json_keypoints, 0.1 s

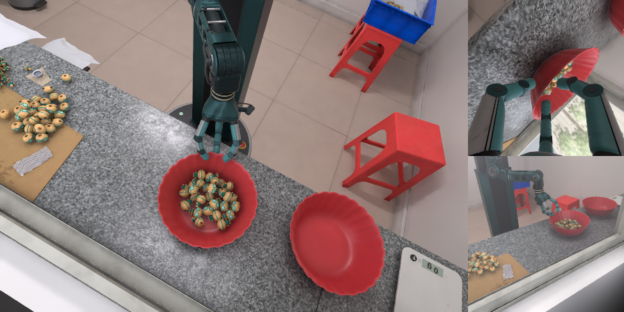R 336 201 80, 62 30 -72, 67 27 69, 42, tips 0 -29 152, 26 15 152, -25 15 153. Camera 638 306 670, -48 -9 -88, -45 88 15
{"arm": {"points": [261.6, 165.0, 166.7, 315.6, 192.9, 58.7, 357.1, 209.9, 101.7], "thumb": [0.0, -29.2, 152.5], "index": [25.6, 14.8, 152.4], "middle": [-25.4, 14.7, 152.6]}}

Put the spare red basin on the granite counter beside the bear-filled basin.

{"arm": {"points": [245.4, 165.8, 205.5, 297.3, 194.0, 96.4, 339.7, 212.1, 139.6], "index": [25.7, 15.4, 152.4], "middle": [-26.0, 14.9, 152.5]}}
